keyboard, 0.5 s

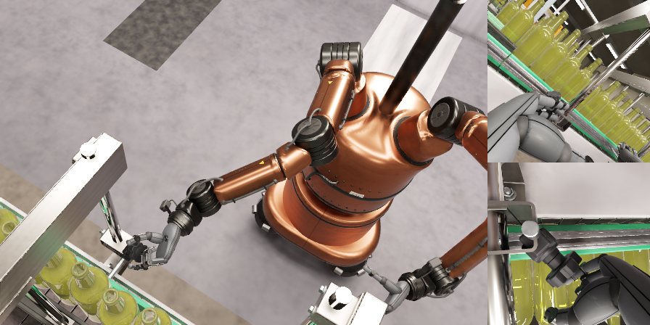R -134 1089 355, -86 -39 -32, 13 45 -88, 25, tips 13 14 104, 13 65 105, 5 37 62, -8 34 55. L 385 1091 292, -94 -15 30, 30 -1 95, 81, tips 13 10 103, 18 -89 104, 3 -89 105, -11 -90 102. Camera 2102, 9 87 48, 99 -10 0

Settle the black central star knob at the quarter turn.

R> a18 f17 w4 j1 z8
